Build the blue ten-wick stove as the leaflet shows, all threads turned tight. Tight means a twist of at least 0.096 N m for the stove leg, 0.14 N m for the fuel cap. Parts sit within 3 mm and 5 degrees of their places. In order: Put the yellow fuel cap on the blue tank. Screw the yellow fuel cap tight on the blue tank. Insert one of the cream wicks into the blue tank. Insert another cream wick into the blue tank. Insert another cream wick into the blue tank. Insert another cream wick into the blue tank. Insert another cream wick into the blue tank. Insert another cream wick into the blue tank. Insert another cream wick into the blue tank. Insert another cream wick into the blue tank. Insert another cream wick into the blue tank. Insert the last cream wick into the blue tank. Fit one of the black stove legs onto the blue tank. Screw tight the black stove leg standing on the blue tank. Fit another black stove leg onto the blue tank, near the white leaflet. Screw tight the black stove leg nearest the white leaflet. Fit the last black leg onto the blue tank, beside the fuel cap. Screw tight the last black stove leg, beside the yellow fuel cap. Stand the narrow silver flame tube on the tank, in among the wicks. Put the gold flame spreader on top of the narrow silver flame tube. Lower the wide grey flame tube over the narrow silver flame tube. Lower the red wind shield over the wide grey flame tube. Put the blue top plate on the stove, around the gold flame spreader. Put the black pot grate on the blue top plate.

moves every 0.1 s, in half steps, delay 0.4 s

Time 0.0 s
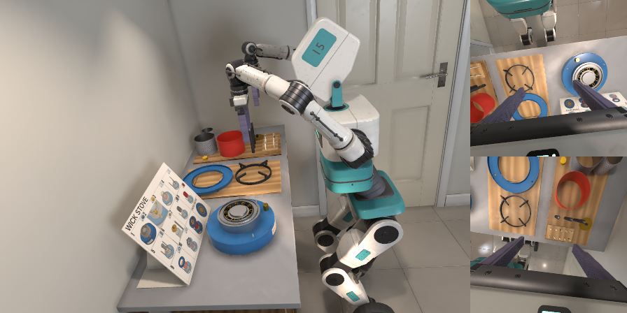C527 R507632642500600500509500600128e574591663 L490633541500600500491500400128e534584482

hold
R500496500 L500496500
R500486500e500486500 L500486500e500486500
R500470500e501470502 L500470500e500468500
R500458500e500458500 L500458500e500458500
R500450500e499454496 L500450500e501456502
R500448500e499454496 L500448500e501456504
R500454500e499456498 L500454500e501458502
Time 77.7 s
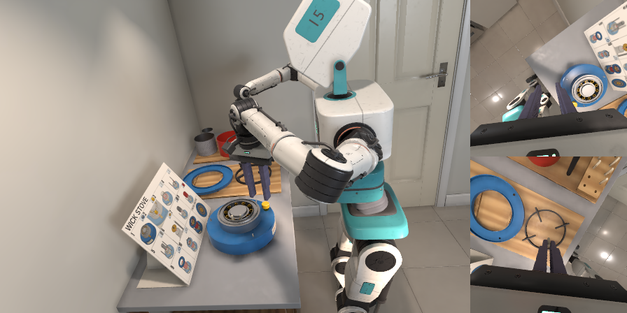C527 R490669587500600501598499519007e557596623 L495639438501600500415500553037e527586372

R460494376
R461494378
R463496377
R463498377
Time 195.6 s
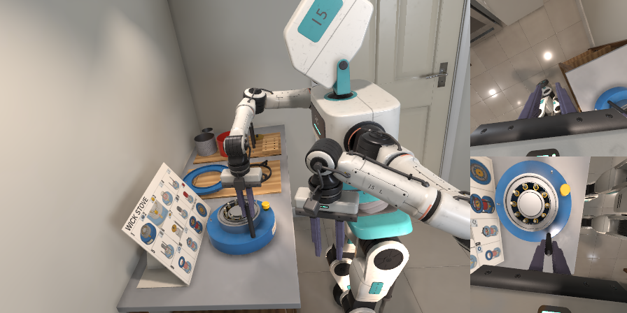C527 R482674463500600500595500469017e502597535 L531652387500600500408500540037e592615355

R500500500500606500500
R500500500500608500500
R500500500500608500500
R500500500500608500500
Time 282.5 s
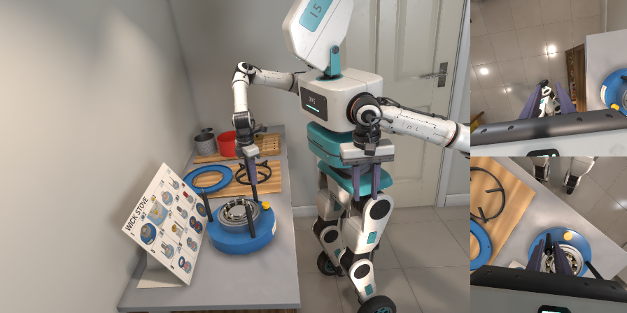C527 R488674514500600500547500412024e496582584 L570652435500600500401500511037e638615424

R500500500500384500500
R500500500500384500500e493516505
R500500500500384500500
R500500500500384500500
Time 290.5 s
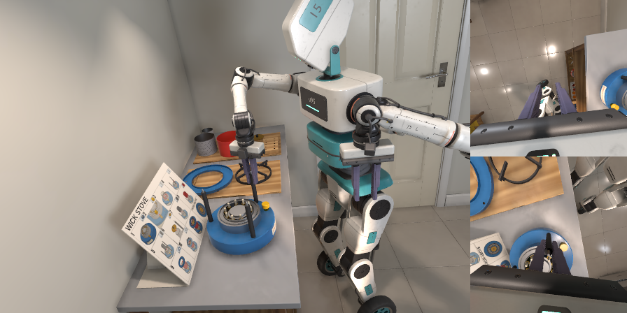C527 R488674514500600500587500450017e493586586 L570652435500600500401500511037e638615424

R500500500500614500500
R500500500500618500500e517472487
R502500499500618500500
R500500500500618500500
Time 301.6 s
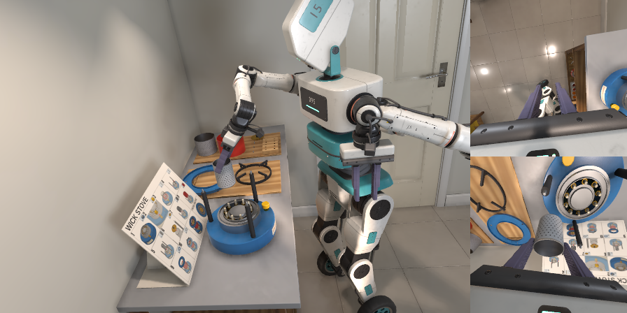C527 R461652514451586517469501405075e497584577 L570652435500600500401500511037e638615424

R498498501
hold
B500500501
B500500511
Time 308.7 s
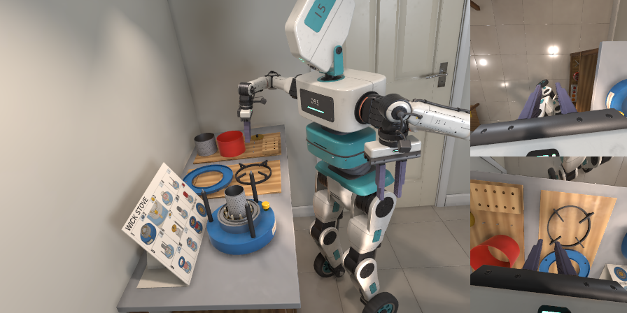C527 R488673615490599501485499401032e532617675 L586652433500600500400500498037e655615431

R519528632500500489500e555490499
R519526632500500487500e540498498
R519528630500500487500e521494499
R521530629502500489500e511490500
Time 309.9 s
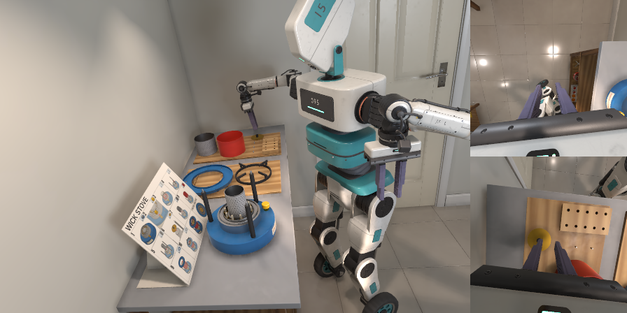C527 R500693697516599496484499401032e561621678 L586652433500600500400500498037e655614431

R498502501
hold
hold
hold
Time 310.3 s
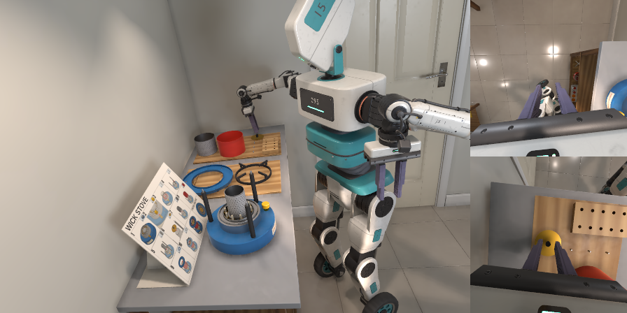C527 R500699700518598497485500401032e559621678 L586652433500600500400500498037e655614431

R500508500
R501518502
R501528502
R498534501
R500530500
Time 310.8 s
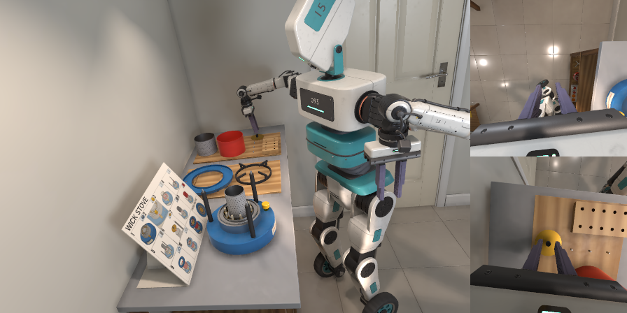C527 R500700700517598498485501401032e559621678 L586652433500600500400500498037e655614431

R500520500498500501478
R500510500
R500504500
hold
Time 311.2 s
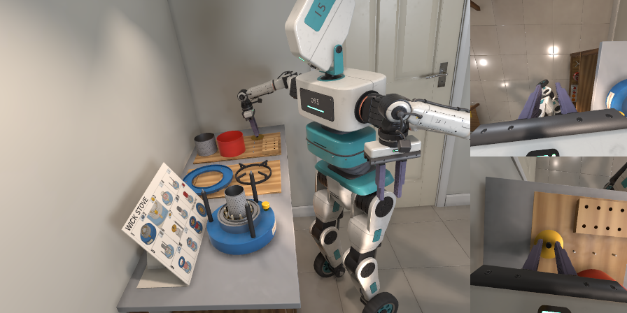C527 R500706701518598498484500401032e558622678 L586652433500600500400500498037e655614431

hold
hold
R500500500500500500495
hold
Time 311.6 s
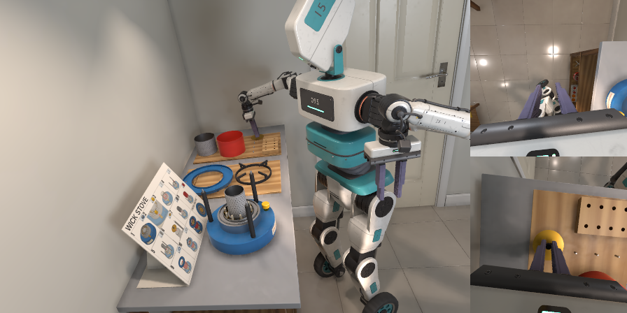C527 R500708701517598497484500401015e557622678 L586652433500600500400500498037e655614431

hold
R498488490e508506499
R495476476500504500500
R492466443502508499500
R489460412500508500500
R485458390500508500500e506500500
R484460382498508501500e496506500
R482462379497508499500e487504500
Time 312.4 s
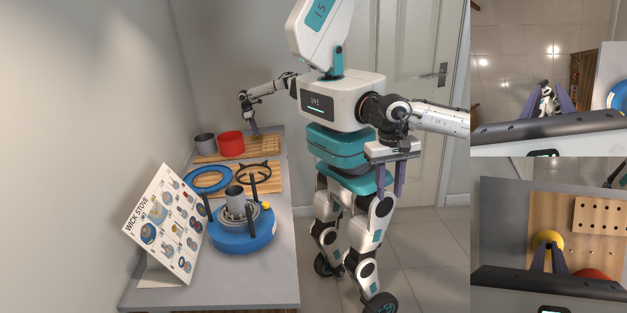C527 R499704697517598497482500402015e558623678 L586652433500600500400500498037e655615431

R482462379497510499500e475500501
R482462377497510499500e462494501
R482464377497508499500e453494500
R482466377500508500500e439492497
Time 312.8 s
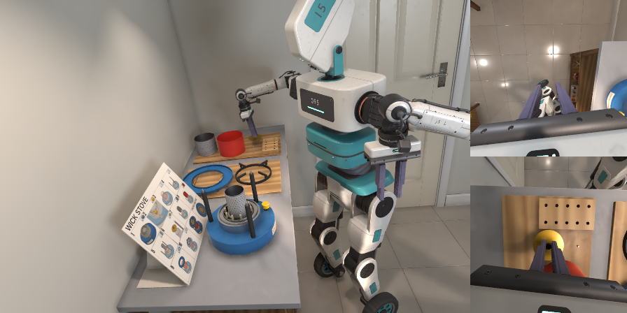C527 R496695670516599496476500403015e559623678 L586652433500600500400500498037e655615431

R480466377500510500500
R482466377497510499500
R482466377496508500500
R482468377498508501500
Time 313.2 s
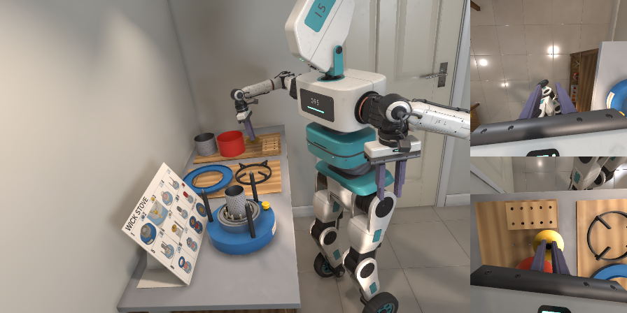C527 R493688646516599495470500404015e553622678 L586652433500600500400500498037e655615431

R482468377498510501500
R482468377498510501500
R479468375498508501500
R481468375497508499500
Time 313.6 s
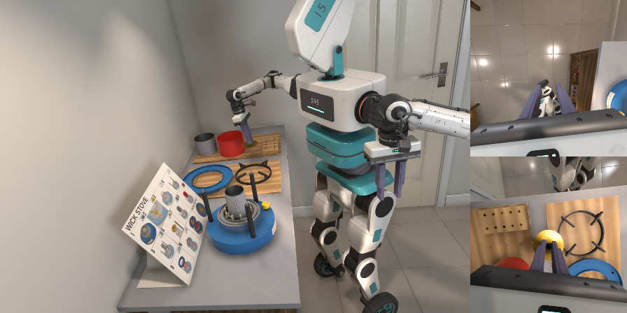C527 R489679617516599494463501407015e530615674 L586652433500600500400500498037e655615431

R482470377497510499500e408458419
R482470377498510501500e418452413
R480470377498508501500
R480470377498508501500
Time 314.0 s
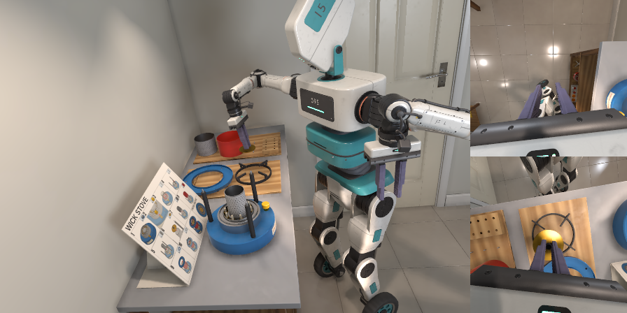C527 R485673593515599494458501409015e513609666 L586652433500600500400500498037e655615431

R482472377498508501500
R482472377498510501500
R482472377498510501500
R482474377498508501500
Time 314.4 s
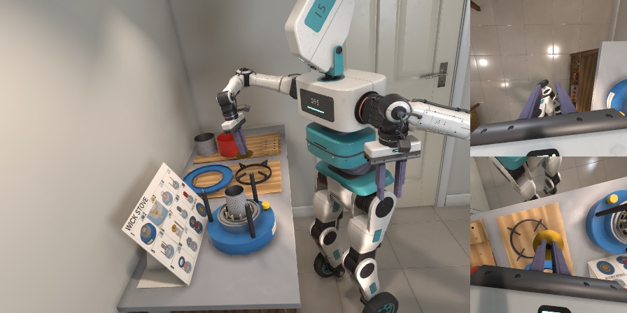C527 R482667566516598492452501412015e495600646 L586652433500600500400500498037e655615431

R480474377499508503500e484478384
R480476377499508503500e494480381
R479476375499510503500
R479480375498510501500
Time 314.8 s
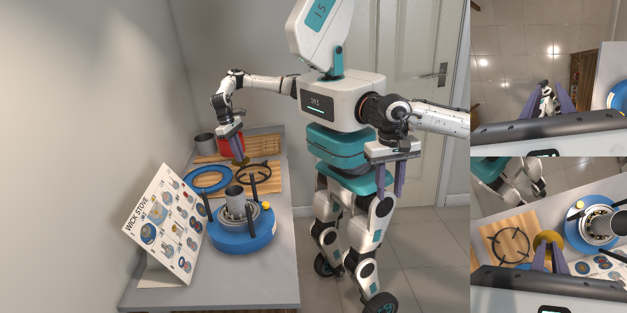C527 R478661539515598491446501416015e484594622 L586652433500600500400500498037e655615431

R480484379498508501500
R482490394499506503500
R485500414499506503500
R487512449
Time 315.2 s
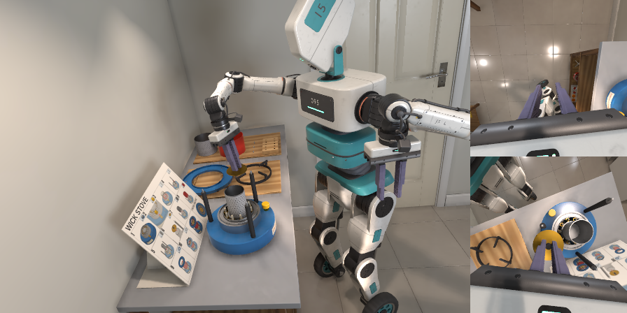C527 R475656512515598491441501419015e483590595 L586652433500600500400500498037e655615431

R491520482
R493516498
R496506501498500501500
hold
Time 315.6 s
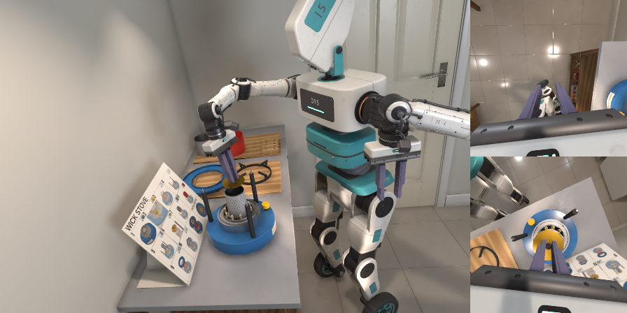C527 R472655490514598490437501422015e490593566 L586652433500600500400500498037e655615431

hold
R498498501
hold
hold
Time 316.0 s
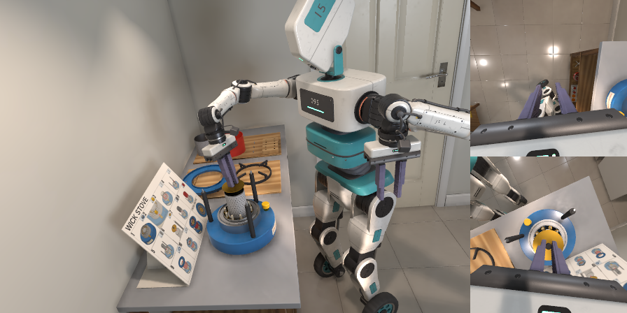C527 R471658489514598489437500422015e490595567 L586652433500600500400500498037e655615431

hold
R500510500
R498518501
R498522501
R500520500
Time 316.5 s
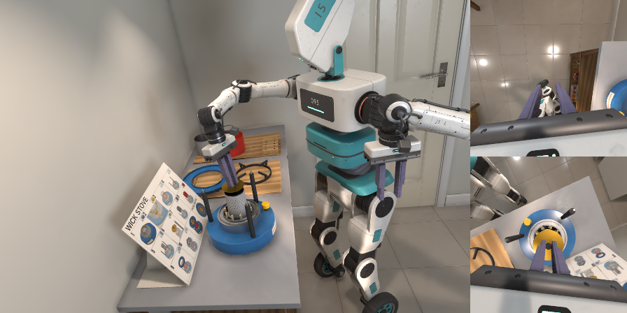C527 R471658489514598489437500422015e490595566 L586652433500600500400500498037e655615431

R500514500
hold
hold
hold
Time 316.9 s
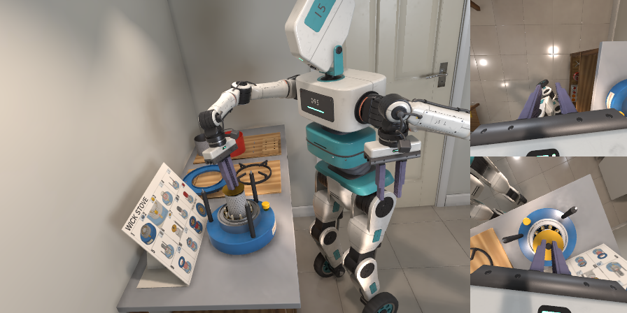C527 R471661489514598489437500422015e489596567 L586652433500600500400500498037e655615431

R500500500500500500510
hold
hold
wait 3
R500490500501496502500
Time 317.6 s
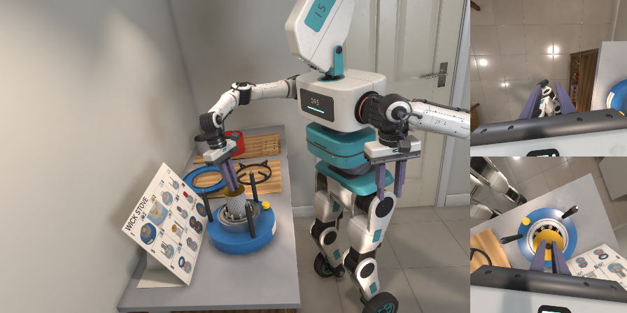C527 R471663489514598489437500422015e489597567 L586652433500600500400500498037e655615431

R500474500501490502500
R497460514499484503500
R490454542500480504500
R482458577500476504500
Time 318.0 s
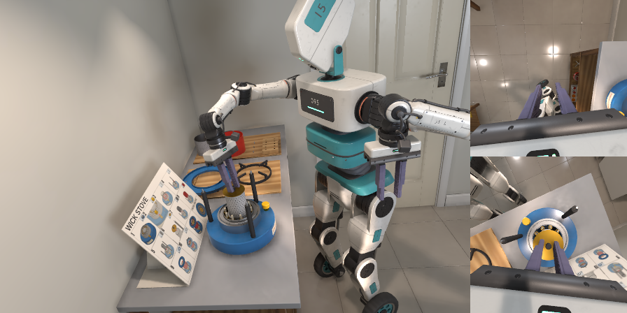C527 R471662489513599489438500421025e489597567 L586652433500600500400500498037e655615431

R477472605500474504500
R473486621500474504500
R472496626500474504500
R472502626500474504500
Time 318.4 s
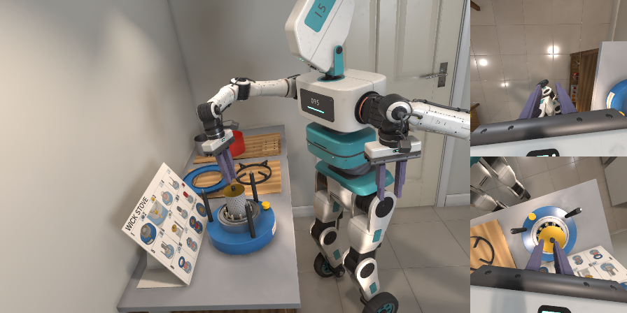C527 R469654495512599490448498414025e489593570 L586652433500600500400500498037e655615431

R472508626501474502500
R472510626501474502500
R472512626501474504500e513510598
R472514626501474504500e521510595
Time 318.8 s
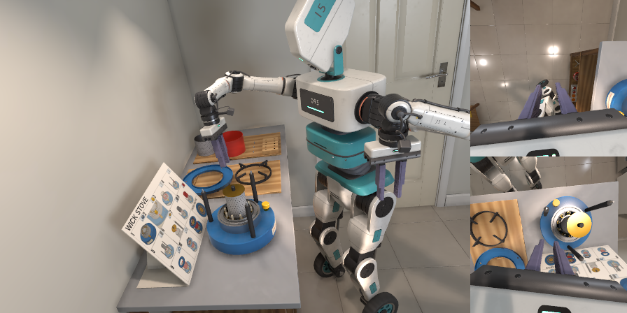C527 R463651521509599491466495406025e483590595 L586652433500600500400500498037e655615431

R474514623501474504500
R472516624501474504500
R472518624501474504500
R472518626503474503500
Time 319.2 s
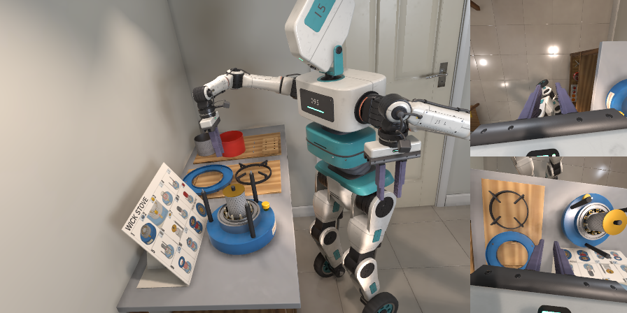C527 R457653549508599493486494401025e484592618 L586652433500600500400500498037e655615431

R474518623501474504500
R474520623501474504500
R472522624503474503500
R472524624503474503500e538514545
